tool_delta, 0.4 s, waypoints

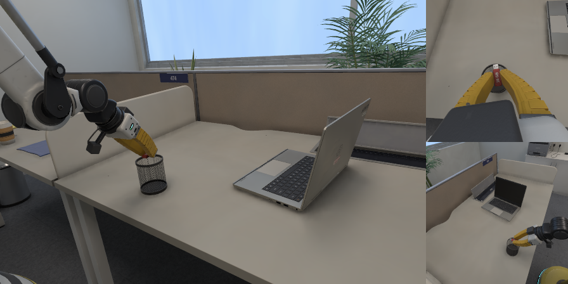R -210 284 730, 28 76 58, 90 -1 -43, 13. Camera 407, -3 34 94, 100 8 0

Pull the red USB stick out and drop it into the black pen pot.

R495494507501500500492
